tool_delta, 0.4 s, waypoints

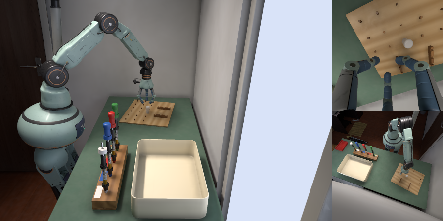R -107 642 1577, 1 100 -2, 85 1 52, 42, tips 0 -29 146, 25 15 147, -25 15 146. Base. Camera 776, 1 41 91, 100 -3 0

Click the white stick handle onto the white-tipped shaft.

R564540550499502500501t500500500i500500500m500500500
